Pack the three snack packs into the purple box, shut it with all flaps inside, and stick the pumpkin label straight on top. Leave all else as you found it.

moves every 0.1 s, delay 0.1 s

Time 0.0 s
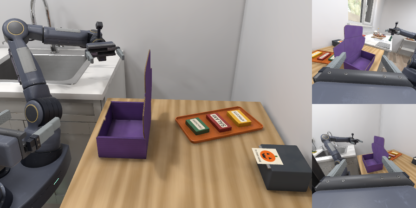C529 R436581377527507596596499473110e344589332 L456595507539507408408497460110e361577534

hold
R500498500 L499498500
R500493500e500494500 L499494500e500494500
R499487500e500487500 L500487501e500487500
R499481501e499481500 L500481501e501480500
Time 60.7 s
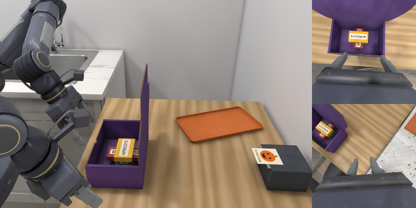C529 R471606348539587529563497423036e390588289 L454618420550587499490505401099e412545492

R503491526496489503500 L515486525503519504497e490508533
R503491525496489503500 L515486525504519503500e492510529
R503492525496489503500 L515487525504519503497
R503491526495489502500e528490515 L515486526504519504500
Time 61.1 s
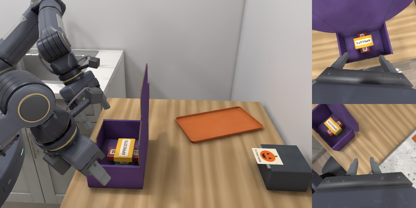C529 R473602358531591529575495434036e400582293 L460612430544590491463509408093e407547506

R503491525496489502500 L514486526504518504497
R503491526496489502500 L515486526504519504500
R503492525496489503500 L514487526504519503497
R503491524495489503500 L514487525503519503500
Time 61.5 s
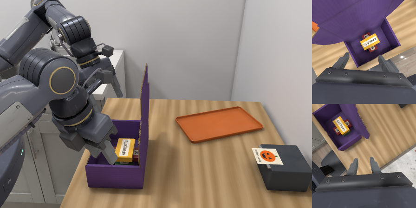C529 R475599369523593527585494447036e411578300 L467607440535593485440510421087e405551515

R503491525495489503500 L514486526503519504497
R504491525496489502500 L514486526504519504500
R505492523496489502500e520487523 L514486527504519503497
R507493519496489503500e515483523 L514486525504519503500
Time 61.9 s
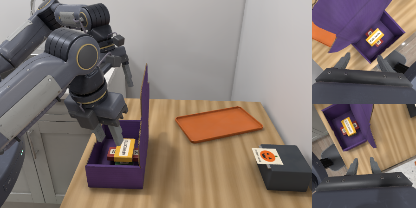C529 R477596379515596524592495462036e421573309 L473601451525595481420509440081e405556519

R509494517495489503500e516485525 L515486526504519504497
R513495513496489502500e516488524 L515487524504519504500
R516497509496489502500e515489524 L516488522504519504497
R520498505496489503500e514488525 L519490517504519503500
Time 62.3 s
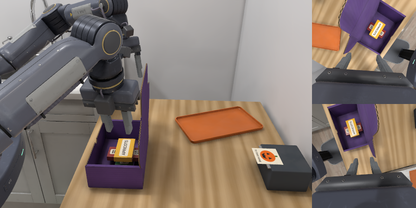C529 R482594385507598519598497479036e428565321 L480595463513597481406506468075e411561517

R522499503496489503500e513489526 L523493512504519503497
R521500500496491502500e511491524 L527497505504519503500
R516500499496493501500e509493520 L527500500504517503497
R509499499498495500500e505496512 L522500497504514503500
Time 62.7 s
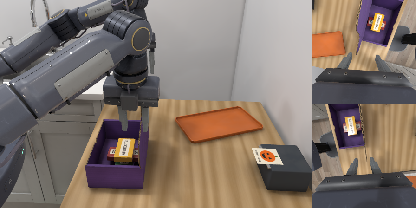C529 R490594386501599515600500491036e432562329 L490594466504598483400503491069e419563508

L516500498503511502497
L508500499
L502499500501502500497
hold
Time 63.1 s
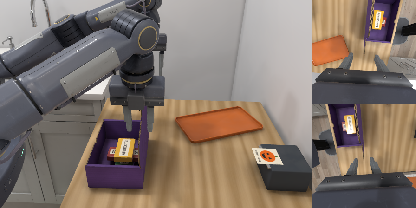C529 R492594386501599514600500495036e433561332 L496594465499599486400500504063e426565494

L499500500500500499497
hold
L498499501500500500497
L498499500500500500500
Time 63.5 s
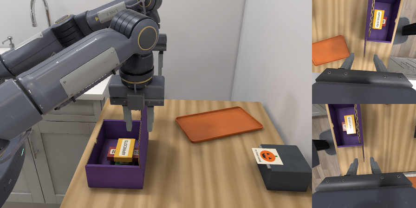C529 R492594386501599514600500495036e433561331 L496594465500599486400500504057e426565494

L499499500500500500497
hold
L498499500500500500497
hold
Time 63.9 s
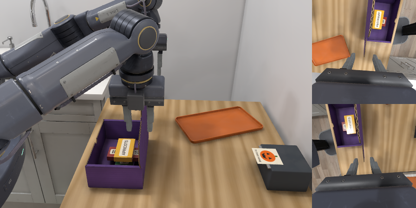C529 R492594386501599514600500495036e433561331 L496594465499599486400500504051e426565494

R499500500 L498500501500500500497
hold
L499500500500500500497
R498499500 L499499500
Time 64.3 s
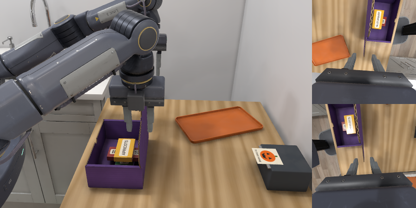C529 R492594386501599514600500495036e433561331 L496594465499599486400500504045e426565494

L498499500500500499497
hold
R499500500500500500490 L498500500500500500485
R499505501 L499506499
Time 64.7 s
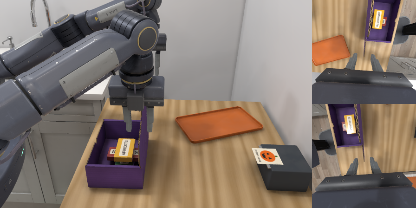C529 R492594386501599514600500495036e433561331 L496594465500599486400501504035e426565495

R499512501 L499512497
R498517502 L498517497
R498519502 L498519496
R498518502 L498519497
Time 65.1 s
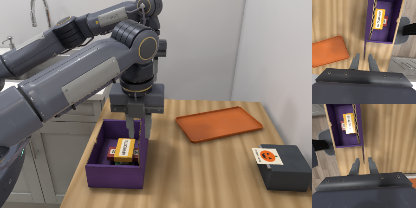C529 R492601386501599514600500495026e433563329 L496600464500599486400500504027e426568497

R499515502 L498515497
R499509501 L498509498
hold
hold
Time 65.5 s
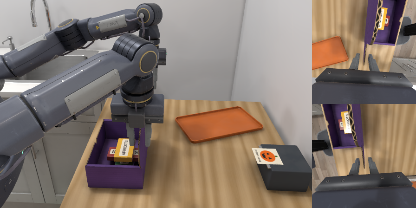C529 R492605386501599514600500495026e433565328 L496605462499599486400500504027e426570499

hold
R499499501500500500474 L499499501500500500474
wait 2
R498499500
hold
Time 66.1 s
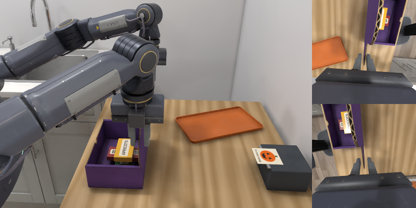C529 R492605387501599514600500495014e434565328 L496605463499599486400500504007e426570499

hold
hold
hold
R498499500500504500500 L497499500500496499500
R496499501500509500500 L495499500499491499500
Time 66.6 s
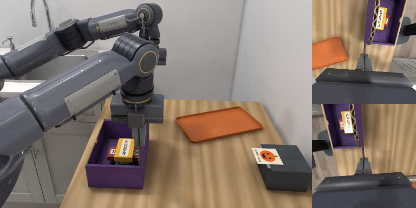C529 R492605387501599514600500495002e434565328 L496605463499599486400500505002e426570499

R493499502500514500500 L493499500499486500500
R492499502500518500500 L492499500499483500500
R491499503500520500500 L491499499500481500500
R491499503500520500500 L491499498499480500500
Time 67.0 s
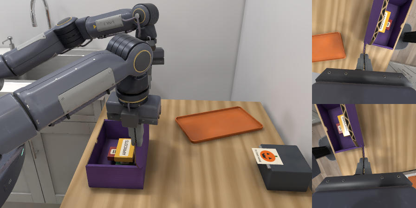C529 R490605387503599514597500477002e431563327 L494605463502599486401500487002e424568503

R491499503500520500500 L491499497499480500500
R492499504500520500500 L491499497499480500500
R492499505500520500500 L491499497500480499500
R492499505500520500500e497494501 L491499496500480499500
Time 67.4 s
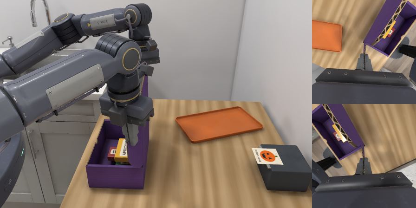C529 R487605388507599512587500450002e428559326 L490605462506599487409500460002e421566507

R492499506500520499500 L492499496499480499500
R492499506500520499500 L492500495499480499500e496497504
R492499506500520499500 L492500495499480499500
R493500507500520499500 L492500495499480499500
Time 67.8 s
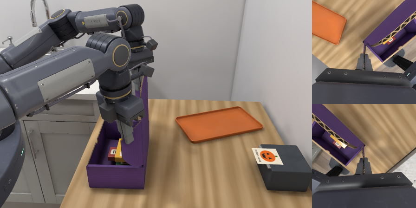C529 R484605390512599510569499428002e425555326 L487605460511599489424501435002e418563510

R493500507500520499500 L493500494499479499500
R494500507501519499500 L493500494499480499500
R494500507501519499500 L493500493499480498500
R494500508501520498500 L493500493499480498500
